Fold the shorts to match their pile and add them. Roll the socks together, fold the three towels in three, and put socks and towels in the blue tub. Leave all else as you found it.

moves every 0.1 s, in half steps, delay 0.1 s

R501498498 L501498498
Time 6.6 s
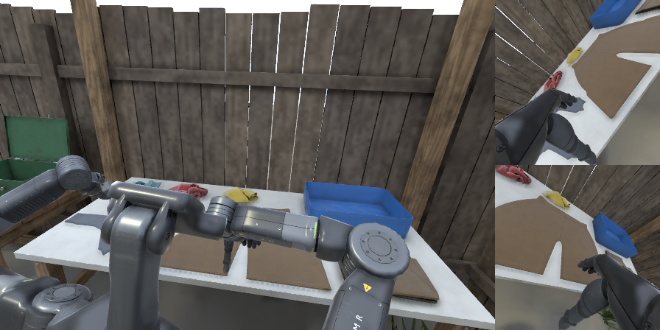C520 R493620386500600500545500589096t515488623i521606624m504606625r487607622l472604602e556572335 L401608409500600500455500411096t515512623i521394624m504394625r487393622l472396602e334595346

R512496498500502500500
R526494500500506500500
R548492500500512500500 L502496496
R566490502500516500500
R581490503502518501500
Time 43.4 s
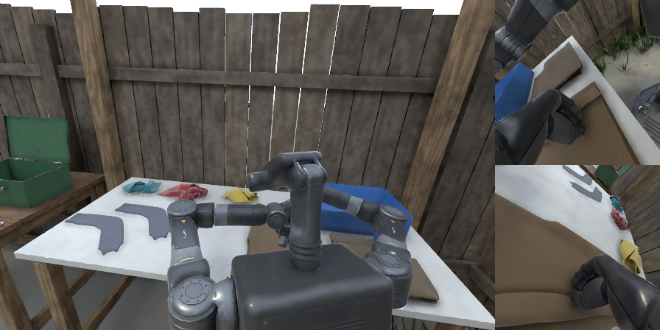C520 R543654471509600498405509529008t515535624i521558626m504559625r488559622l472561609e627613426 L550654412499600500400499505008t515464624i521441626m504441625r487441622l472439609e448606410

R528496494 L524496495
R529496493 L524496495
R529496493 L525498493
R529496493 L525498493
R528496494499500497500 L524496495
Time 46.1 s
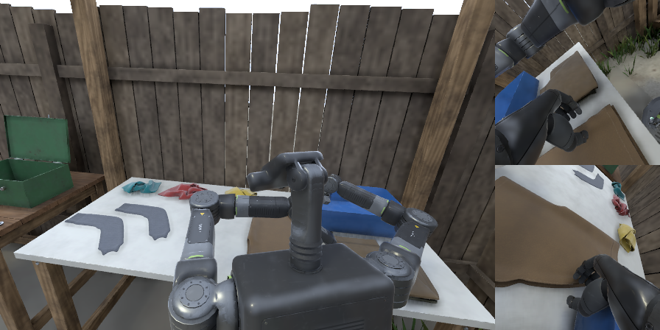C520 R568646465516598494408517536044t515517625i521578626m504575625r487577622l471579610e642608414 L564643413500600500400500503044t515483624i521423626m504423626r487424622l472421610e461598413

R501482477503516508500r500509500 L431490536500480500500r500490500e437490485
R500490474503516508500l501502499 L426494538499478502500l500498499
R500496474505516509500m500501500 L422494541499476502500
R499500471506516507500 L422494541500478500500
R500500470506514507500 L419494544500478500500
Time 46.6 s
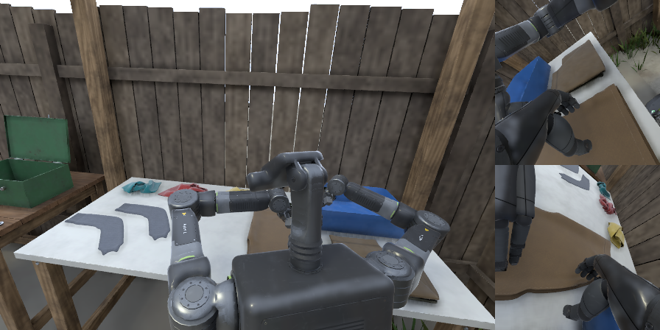C520 R568643461510599495413511548067t515506625i521587626m504588625r487588622l473587610e647608409 L548641422500600500401500488066t515494624i521412626m504413626r487412622l473413610e447597409

R500498470506514507500 L417496543500478500500
R502498470506516507500 L416496545500478500500e441500469
R500498468505516509500 L418498546500478500500
R500498468505514509500 L421498545503478499500
R500500468504514506500 L423502544503480497500
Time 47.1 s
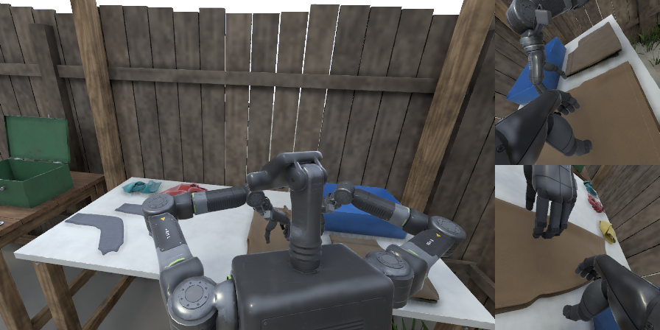C520 R568644453502600500420502561067t515506625i521587626m504588625r487588622l473586610e654608399 L526640435501600500406501467066t515494624i521412626m504413626r487412622l473413610e428598399

R499500465504514506500 L424506542502480494500
R499502465506516507500 L426512543502480494500
R501502466506514507500 L428514542505482493500
R500502468504512506500 L437514537505484493500e467514471
R501500472502510505500 L448514530502486494500
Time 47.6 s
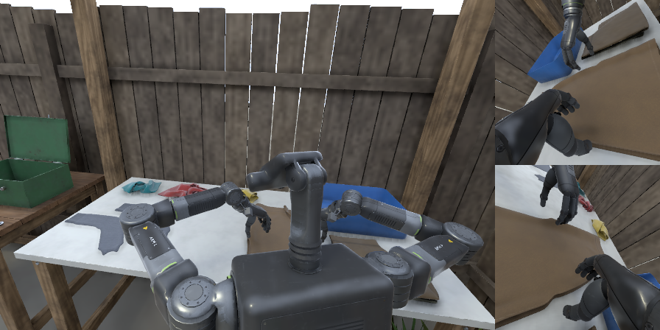C520 R568644445496600505429494570067t515506625i521587626m504588625r487588622l473586610e658608391 L508643446506600503413507452066t515494624i521412626m504413626r487412622l473413610e417603391

R500500480503508503500 L462508523502490496500
R500500489 L478504512
L492500503502498501500
R499498497
hold
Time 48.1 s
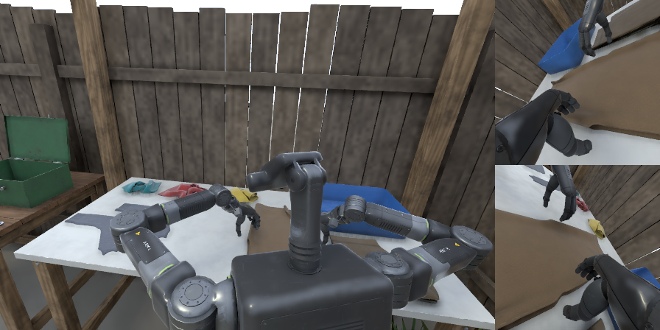C520 R568645442494600506432492573067t515506625i521587626m504588625r487588622l473586610e659608389 L501645450507600505416509446066t515494624i521412626m504413626r487412622l473413610e415604389

L499498497
hold
R496498500 L494498500 B499499499
R492498503 L491498501 B498499498
R490498504 L488498502500498500500 B497498497
R485496505 L487498501 B496498496
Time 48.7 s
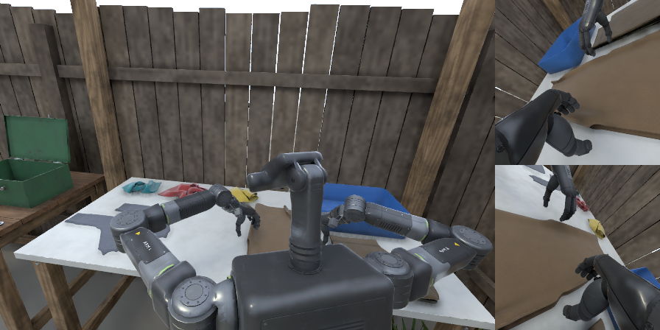C520 R568645442495600506432492573067t515506625i521587626m504588625r487588622l473586610e659608389 L501645450507600505416509447066t515494624i521412626m504413626r487412622l473413610e416604389

R482498508500498500500 L481498503500498500500 B495497495
R480498511 L479498504500498500500 B494497494
R478498512500496500500e486498529 L475498507500496500500 B493496493
R474498515 L474498506 B492495492
R469496517502496501500 L469496507500496500500 B492494491
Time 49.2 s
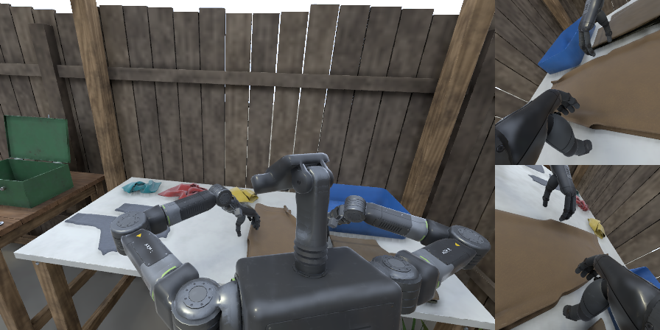C520 R568645442495600506433492573067t515506625i521587626m504588625r487588622l473586610e659609390 L501645450507600505416508446066t515494624i521412626m504413626r487412622l473413610e417605387

R466498518500496500500 L466496508500496500500 B491494491
R466498520500496500500 L465498511500496500500 B490494490
R463498521500496500500 L460498512500496500500 B489494489
R461496521502494501500 L459498511500496500500 B488493488
R458498524 L456498512500494500500 B488493488
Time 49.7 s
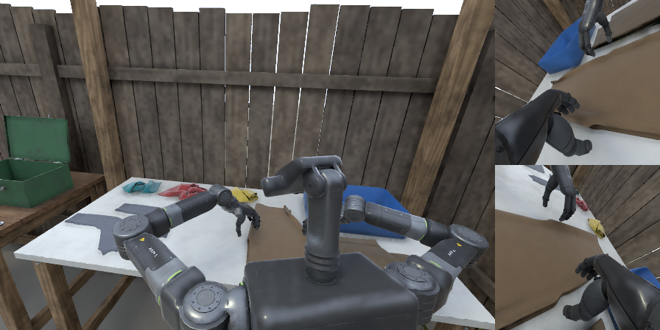C520 R568645442494600506433492573067t515506625i521587626m504588625r487588622l473586610e660609392 L501645450507600504416508446066t515494624i521412626m504413626r487412622l473413610e420606384

R455498525500494500500 L455498514500494500500e485498483 B487492487
R454498526500494500500 L453496513500494500500 B487492486
R454498528500494500500 L451498514500494500500 B486492486
R454498528502494501500 L451498514500494500500 B486492486
R449498529502494501500e457498545 L448498515502494501500 B485491485
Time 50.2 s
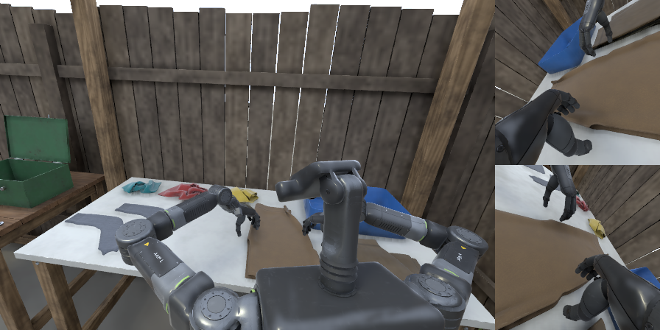C520 R568645441494600506432492573067t515506625i521587626m504588625r487588622l473586610e660610392 L501645450507600504416508446066t515494624i521412626m504413626r487412622l473413610e425606379

R449496529502494501500 L448498515502494501500 B485491485
R450496531500494500500 L448498515500494500500 B485491485
R448496530500494500500 L446498514500494500500 B485491485
R448498532500494500500 L446498516500492500500 B485491484
R448498530502494501500 L448496515500492500500e490496487 B484491484
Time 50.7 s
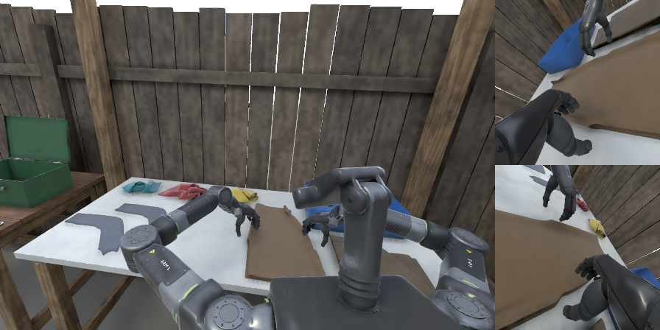C520 R567645441494600506432492573067t515506625i521587626m504588625r487588622l473586610e658610389 L501645450507600505416509446066t515494624i521412626m504413626r487412622l473413610e431608374

R448498530502494501500 L447496517500494500500 B484491484
R449498529502494501500 L448496515500494500500 B485491485
R451498529502494501500 L448498515500494500500 B485491485
R450498531500494500500 L448500515500494500500 B485491485
R453496530500494500500 L451498514502494501500 B486491485
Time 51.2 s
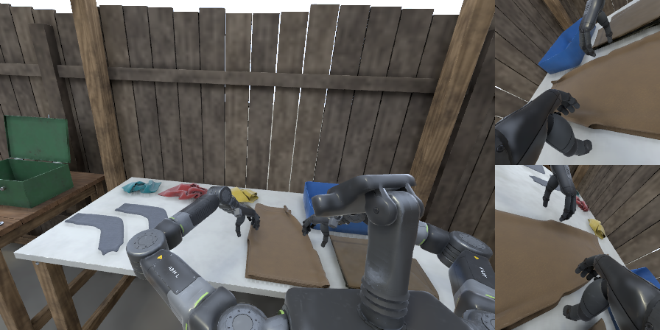C520 R568645441494600506432492573067t515506625i521587626m504588625r487588622l473586610e656611385 L501645450508600504416509446066t515494624i521412626m504413626r487412622l473413610e437608370

R454496526502494501500 L453496513502494501500 B486492486
R456498527502494501500e455496525 L454498516500494500500 B486492486
R457498525502494501500e455494525 L455498514500494500500 B487492487
R459496526502494501500 L456496512500494500500 B488492487
R462498523 L460498512499494502500 B488493488
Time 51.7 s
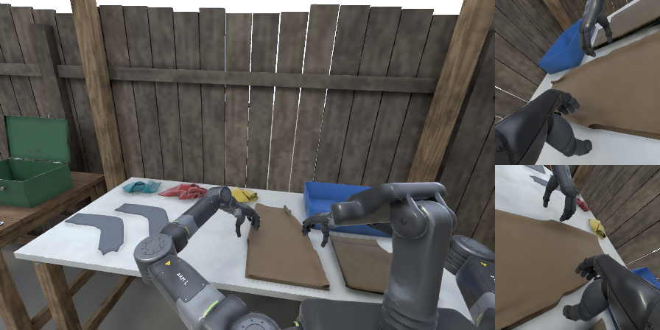C520 R567645441494600506432492573067t515506625i521587626m504588625r487588622l473586610e653610379 L501645449508600505416509446066t515494624i521412626m504413626r487412622l473413610e444609366

R463498521500496500500 L462498512e499494497 B488493488
R466496518500496500500 L466496510502496501500 B489494489
R468498519500496500500 L466494508502496501500 B490494490
R471498518502496501500 L471496507500496500500 B491495491
R474498515502496501500 L473498508500496500500 B492495492
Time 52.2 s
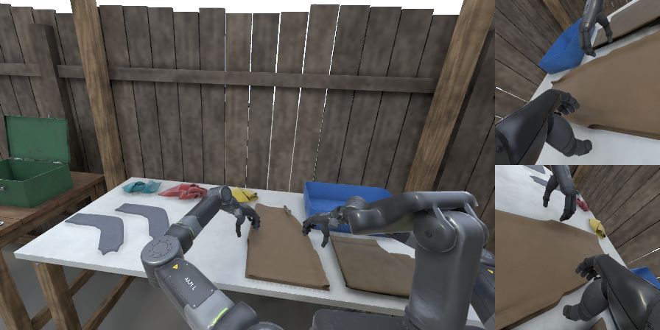C520 R568645441495600506432492573067t515506625i521587626m504588625r487588622l473586610e650610375 L501645449507600505416509446066t515494624i521412626m504413626r487412622l473413610e448608364

R479498513 L477498508 B493496493
R480496511500498500500 L481498505500498500500 B494496494
R483496510 L483498504500498500500 B495497494
R486496507502498501500 L486498503 B496497495
R491498505 L490496502500498500500 B496498496
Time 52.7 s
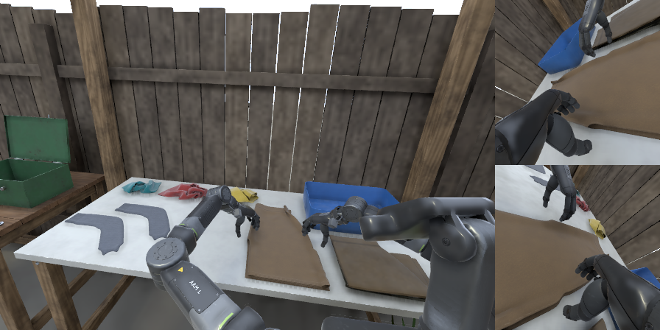C520 R567645441495600506432492573067t515506625i521587626m504588625r487588622l473586610e647610372 L501645449508600505416509446066t515494624i521412626m504413626r487412622l473413610e452608363

R495498502 L496496500
R497498501500498500500 L498496499 B498499499
L498496499
R501498498
hold
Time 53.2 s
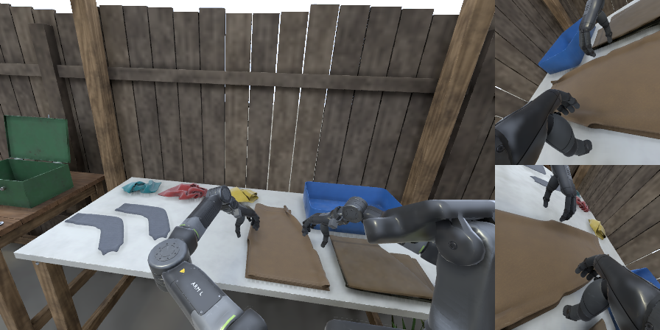C520 R567645441494600506432492573067t515506625i521587626m504588625r487588622l473586610e647610370 L501645449508600504416509446066t515494624i521412626m504413626r487412622l473413610e453608363

hold
R503502499 L503502499
R503508499 L507508499
R504518502 L511516500
R506522502 L510520502
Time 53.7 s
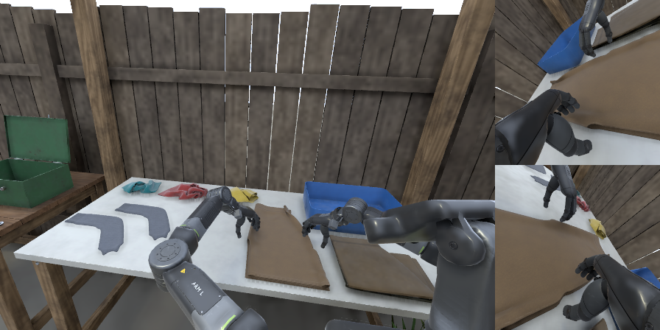C520 R568647441494600506432492573067t515506625i521587626m504588625r487588622l473586610e647611370 L502647449508600504416509446066t515494624i521412626m504413626r487412622l473413610e454609363

R506526502 L508524501
R504526502500502500500 L506526500
R503526499 L507526499
R501524498 L505526498
R502520496 L503520497
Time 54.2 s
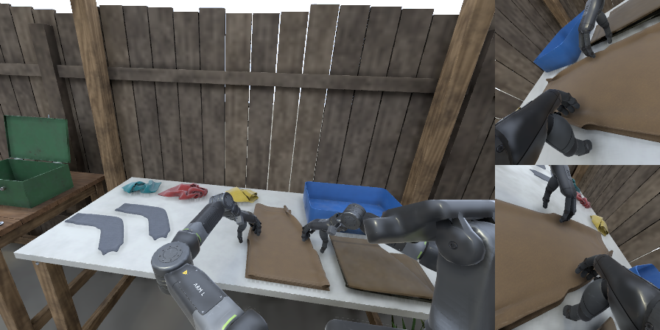C520 R568654442494600506433492573067t515506625i521587626m504588625r487588622l473586610e647615370 L503654450508600504416509446066t515494624i521412626m504413626r487412622l473413610e454612364

R501514498 L501512498
hold
L501506498
hold
hold
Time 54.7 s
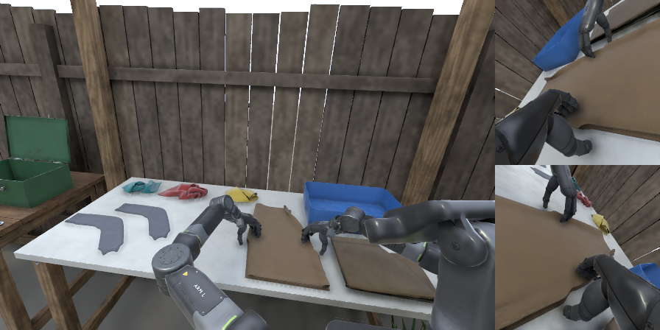C520 R568655442494600506433492573067t515506624i521587626m504588625r487588622l473586610e646616370 L503655450508600505416509446067t515494624i521412626m504413626r487412622l473413610e454613364

R500504500t500505500i500496500m500495500r500495500l499499499 L503506499t500494500i500504500m500505500r500505500l499501499
R499504502l499499499 L504506500l499501499
R499504502i500496500m500495500l499500499 L506506500i500504500m500505500r500505500l499500499
R498504504i500496500m500495500r500495500l499503498 L507504503i500505500m500506499r500505500l499497498
R498504504t501505500i500496500m500495500r500495500 L507504503t500494500m500506499r500505500l499497498
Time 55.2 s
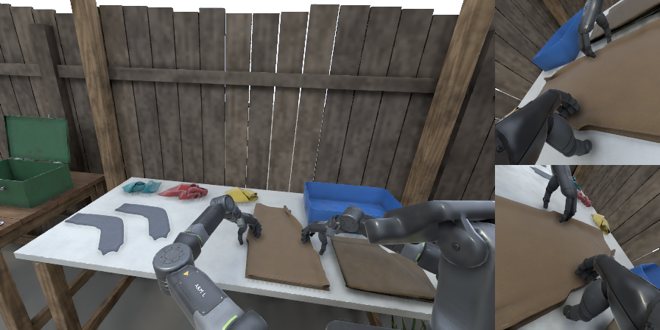C520 R568655442495600506433492573061t515506624i521583626m504582626r487582622l473582611e645616370 L504655450507600504416508446060t515493624i521417626m504419626r487418622l473418611e455613365

R497504503t500506500i500495500m500495500r500495500l499505498 L506504502t500494500i500505500m500505500r500505500l499495498
R497504503t500506500i500495500m500495500r500495500l499508498 L506504500502500501500t500494500i500505500m500505500r500505500l499492498
R497504503t500506500i500495500m500495500r500495500 L506504500t500494500i500505500m500505500r500505500
R498504504t500506500i500494500m500495500r500494500 L506504500t500494500i500506500m500505500r500505500
R498504504t500506501i500494500m500494500r500494500 L506504502t500494500i500506500m500505500r500505500
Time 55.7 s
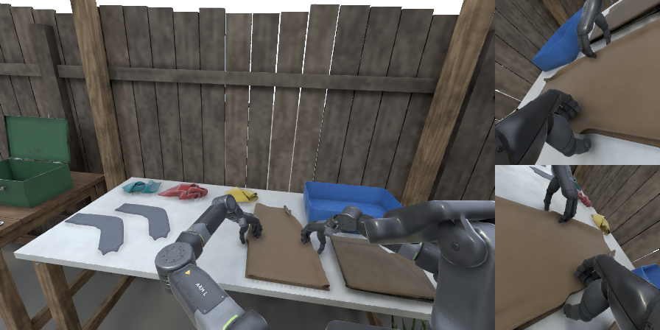C520 R567655443495600506433492573051t515509624i521576626m504575626r487574622l472590609e644616371 L505655451507600505416508446050t515490624i521425626m504426625r487425622l472410609e456613365

Rt500507501i500494500m500494500r500494500 L506504502t500494500i500506500m500505500r500506500
R497504501t500506500i500493500m500494500r500494500 L506504500t500494500i500506500m500505500r500506500
R497504503t500504500i500493500m500494500r500494500 L506504500t500494500i500506500m500505500r500506500
R497504503t501505500i500493500m500494500r500494500 L506504500i500507500m500505500r500506500
R498504504t501506500i500493500m500494500r500494500 L506504500t500495500i500507499m500505500r500506500
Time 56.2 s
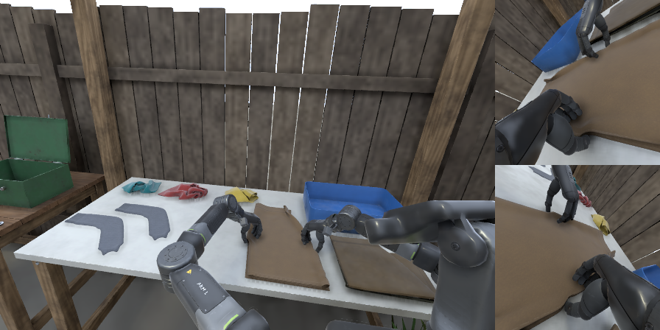C520 R566655444495600506433492573040t514511625i521566626m504566626r488564622l472590609e642616371 L506655452507600505416509446037t515485624i521432626m504433625r487434622l472410609e457613366

R499504502i500492499m500494499r500494500 L504504500t500495500i500508499m500505500r500506500
R497504501t500507499i500492499m500494499r500494500 L504504502t500495500i500507499m500505500r500506500
R497504501t500507499i500492499m500494499r500494499 L504504502t500494500i500505500m500506500r500506499
R498504504t500507500m500495500r500494499 L504504500i500505500m500506500r500506499
R499504502t500506500i500493499m500495500r500494500 L504504500t500494500i500505500m500506500r500506500
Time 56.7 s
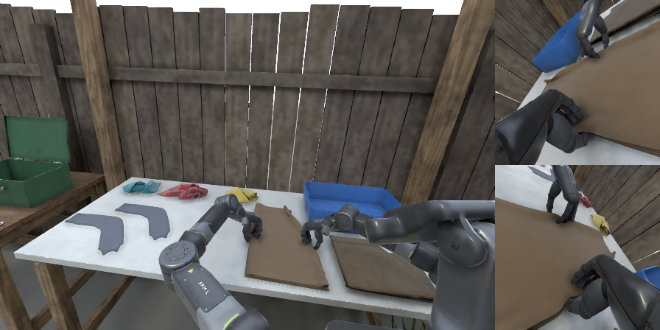C520 R565655445494600506433492573024t515519624i521558626m504558625r488556622l472590609e641616371 L507655453507600505416509446026t515480624i521440625m504439626r487442622l472410609e458613367

R499504502t500505500i499494499m500495500r500495500 L504504500t500494500i500506500m500506499r500505500
R499504502t500506500i499494500m500495500r500495500 L504506502t500494500i500506500m500507499r500505500
R499504502500500500500t500506500i500494499m500495500r500495500 L502506501t500494500i500506500m500506500r500506500
R501504503t500506500i500494499m500495500 L503506499t499494500i500507499m500506500r500505500
R499504502t500506500i500495499m500494500 L504506500t499493499i500506498m500506499r500504500
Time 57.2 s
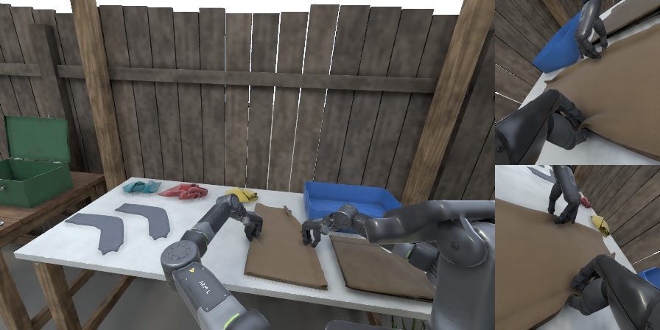C520 R564655446494600507432491573010t515526624i521551626m504552625r488549622l472590609e640616372 L509655454508600505416509446012t516474625i521448626m504446626r487450622l472410609e458613367

R499504502t500506500 L504506500t500493499m500501499
Rt500507500m500499500 Lt500493499
Rt500507500
Rt500508500 Lt500497499i499500500m500501500
Rt500507499 Lt501484495i499507497m500504498
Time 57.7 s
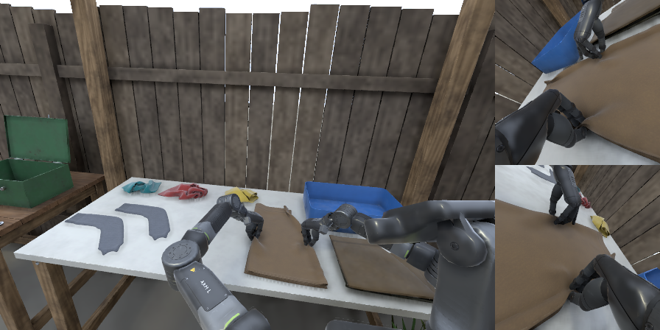C520 R563655447494600507432491573001t515532626i521547624m504549626r488547622l472590609e639616372 L509655454507600505416509446006t515470625i521450625m504448625r487453622l472410609e459613368

Rt501517494i499493497m501495498 Lt503471489i498514494m501508497l501501500
Rt503530488i498486494m501491496l500499500 Lt505464483i498519490m501510495
Rt505539480i497481490m501488494 Ll500502500
Rl500498501 Lt504466484i498520491l500502501
Rl500497501 Ll500503501
Li498520490m501509496
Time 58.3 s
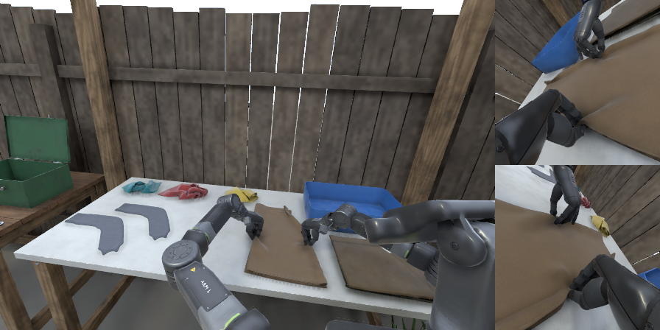C520 R563655447494600507432491573000t515534625i521546624m505547625r488547622l472589609e639616372 L509655454508600505416509446000t515466624i521451625m504451624r487452622l472412609e459613368

Rl501499500 Lt505465483i498520490m501510496l501500500
Ll500499500
hold
Lt504464483m499511495l500499500
R503500497l500499500 L499502497
R503494497 L499494497
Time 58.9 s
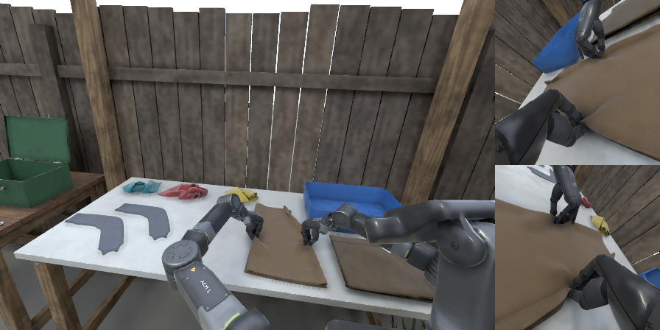C520 R563655447494600507432491573000t516535625i522547624m505547625r488547622l473587610e639616372 L509655454507600506416509446000t515466624i522452625m506451625r487452622l472412610e459613368

R503484497501500498500 L500484496501500503500
R503470499503500497500 L500474496t504463482m498511494e498484499
R502460496 L500462496504500502500
R502458496503502497500e497472501 L501456498506500502500
R503456497503502497500 L503456499505500504500
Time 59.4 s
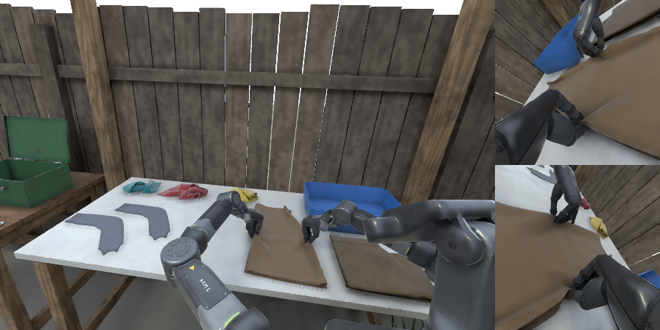C520 R563650447496600508432491573000t516535625i522547625m505547625r488547622l473586610e639612372 L509650454506600507416509446000t516466624i522452625m507451626r487452622l472412610e458610367

R503456499504500495500 L503456499505500504500
R503456499504500495500 L501456498
R501458498504500495500 L502456496506500502500
R502456496503500497500 L501456498505500504500
R502460496503500497500 L501458498505500504500
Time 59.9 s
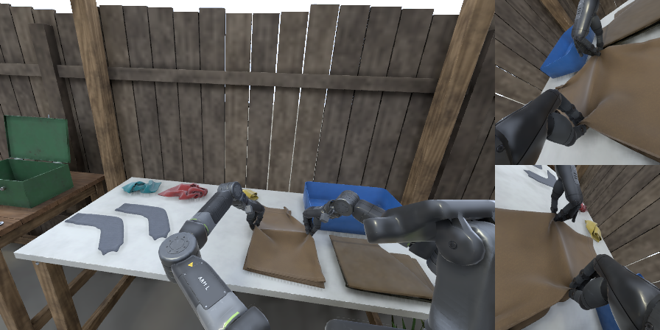C520 R564640447499599511432491573000t516535625i522547625m505547625r488547622l473586610e638606372 L509641454504599511416509447000t516466624i522452625m507451626r487452622l472412610e458606367

R503464497503500497500 L501464498
R503472499 L502472496504500502500
R503480499501500498500 L503480499
L501488498
hold
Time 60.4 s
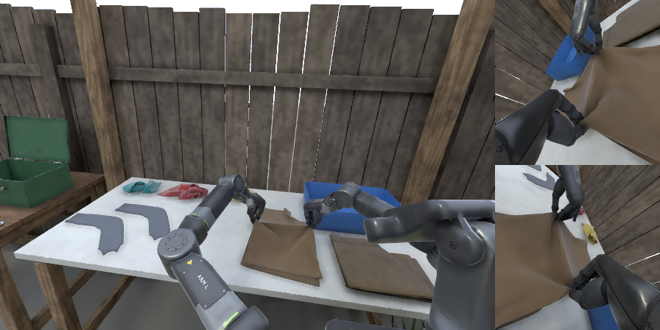C520 R564633447502599513432491573000t516535625i522547625m505547625r488547622l473586610e637602372 L509633454502599514416509447000t516466624i522452625m507451626r487452622l472412610e458604367

hold
hold
hold
R502504496 L502502496
R502512496 L502510496497500501500
R503520497497500501500 L501520498496500500500
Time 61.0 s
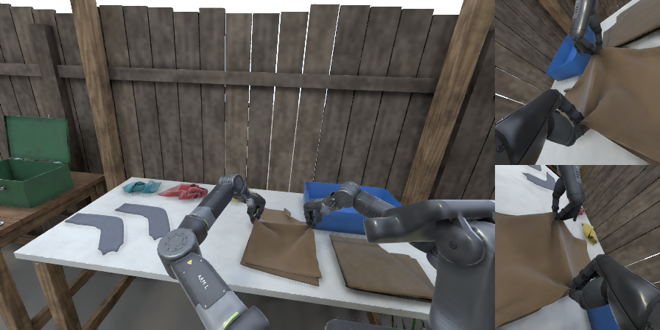C520 R564633447502599513432491573000t516535625i522547625m505547625r488547622l473586610e637602372 L509633454502599514416509447000t516466624i522452625m507451626r487452622l472412610e458604367

R503526497495500502500 L503526499496500500500e505506504
R503532497495500502500e497514501 L503530499496500498500e505508504
R501534498495500502500 L502532496494500498500e505510504
R501532498495500502500 L502534496494500498500
R502534496494500504500 L502536496494500500500
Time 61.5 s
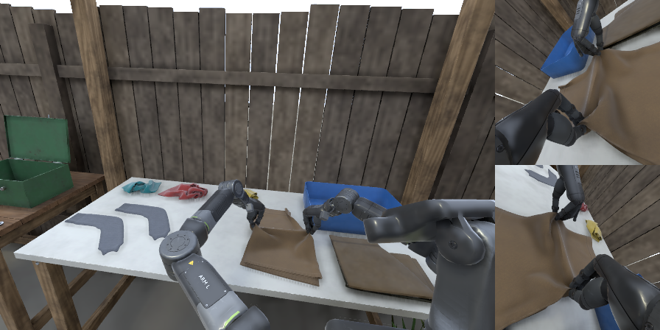C520 R564642447500600509432494573000t516535625i522547625m505547625r488547622l473586610e637606372 L509642454503600509416508446000t516466624i522452625m507451626r487453622l472412610e458606368

R502534496495500502500 L503534499494500500500
R503534499495500502500 L503532499
R501532498495500502500 L501530498496500498500
R502530496495500502500 L499528497496500498500
R502522496 L502522496496500500500
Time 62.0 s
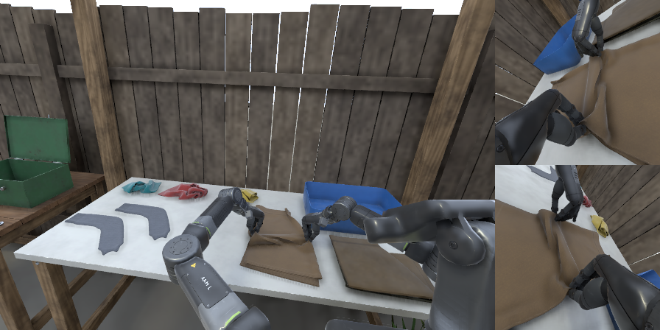C520 R564650447498600504432496573000t516535625i522547625m505547625r488547622l473586610e637611373 L509650454504600505416506446000t516466624i522452625m507451626r487453622l472412610e459609368

R503516497497500501500 L502516496
R503508499 L502508496
L501502498500500500500
hold
hold
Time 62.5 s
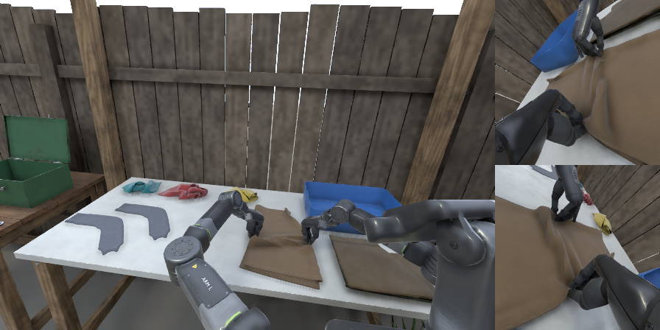C520 R564653447498600503432497573000t516535625i522547625m505547625r488547622l473586610e636613372 L509653454504600503416505446000t516466624i522452625m507451626r487453622l472412610e460611369

hold
hold
hold
R503496497
R505496498
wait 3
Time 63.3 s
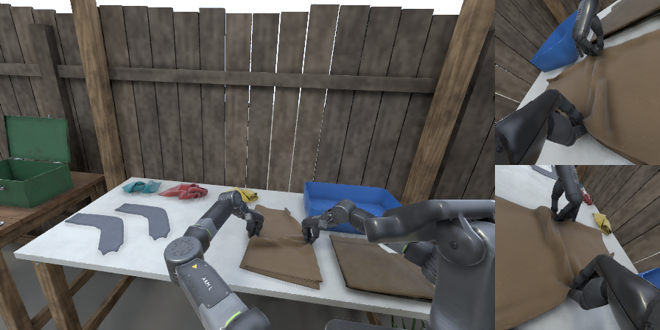C520 R564653447498600503432497573000t516535625i522547625m505547625r488547622l473586610e636613372 L509653454504600503416505446000t516466624i522452625m507451626r487453622l472412610e460611369

R502496494t503531486i498486494m500495497r499504501l500501500
Rt500506497i500511502m499516502r498520503l500505499
R504496495500498500500t499475501i501541503m499538503r498536502l500507498
R504496495t500463500i501543501m500541501r499540500l500506498
R502494494500498500500t500462501m500528499r501526498l501505498
R500494494500498500500t500480499i499516497m500515497r501511498
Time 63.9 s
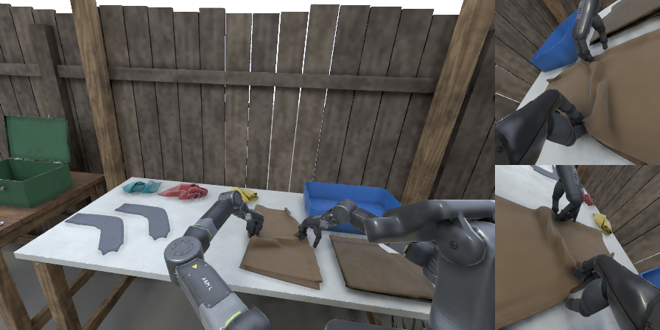C520 R565653446498600502431497573060t515510626i521586628m504584628r486585624l472593608e637613372 L509653454504600503416505446000t516466624i522452625m507451626r487453622l472412610e460611369

R502494494t500494499m500508498r502507498l500503499
R502494494500498500500
R502494494
R502494494500498500500
R505496493
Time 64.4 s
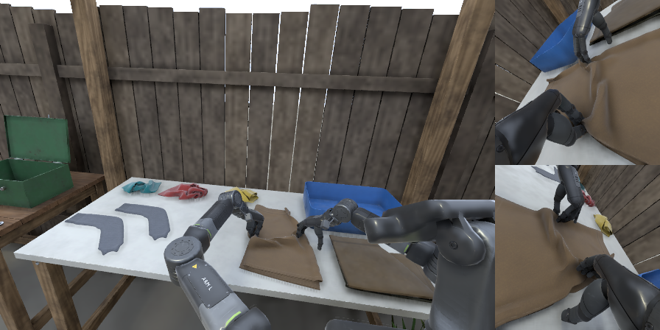C520 R565652446498600502430497572082t515499624i521595625m504595625r488595622l472597606e638613372 L509653454504600503416505446000t516466624i522452625m507451626r487453622l472412610e460611369

R505496493500498500500
R504496495
R502496494498498499500
R502494494
R502494494500498500500
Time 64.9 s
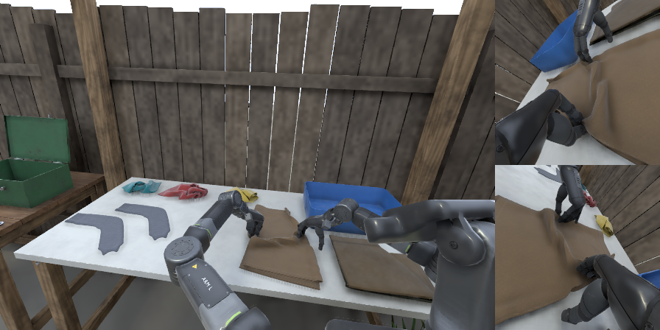C520 R565652445498600501429498571082t515499624i521596625m504596625r488595622l472597606e638613372 L509653454504600503416505446000t516466624i522452625m507451626r487453622l472412610e460611369

R504494495500498500500
R504496495500498500500
R502496494500498500500
R502496494
R502494494500498500500
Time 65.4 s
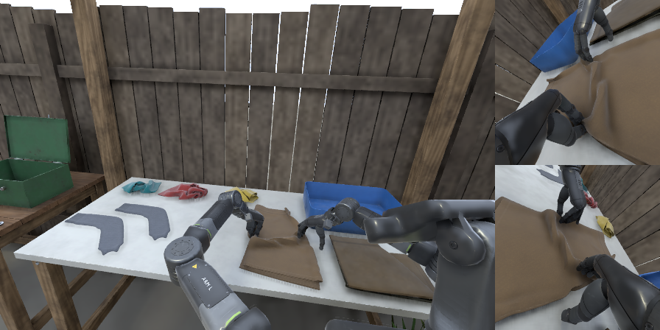C520 R566651444498600501428498569082t515499624i521596625m504596625r488595622l472597606e639613372 L509653454504600503416505446000t516466624i522452625m507451626r487453622l472412610e460611369

R504494495
R502494494500498500500
R502496494
R502494494500498500500
R504494495500498500500
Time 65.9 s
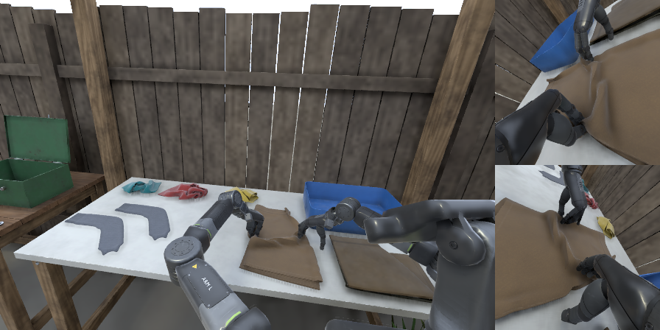C520 R566650443499600501427498568082t515499624i521596625m504596625r488595622l472597606e640612372 L509653454504600503416505446000t516466624i522452625m507451626r487453622l472412610e460611369

R502494494500498500500
R502496494500498500500
hold
hold
hold
R497498501500498500500
